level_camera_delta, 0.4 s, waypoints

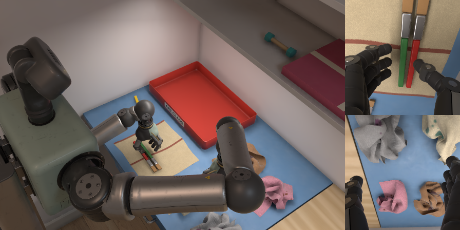R 175 1172 760, 0 100 0, -59 0 81, 126, tips 0 -75 145, 23 74 147, 0 74 147, -23 74 147. L -97 1306 1046, 1 100 2, -84 2 -54, 34, tips 0 27 145, 23 -25 146, 0 -25 146, -23 -25 146. Base. Camera 1349, 0 73 69, 100 -1 0

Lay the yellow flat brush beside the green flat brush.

R500500500 L476490648502517498499t500500500i500499500m500499500r500500500 B500500500
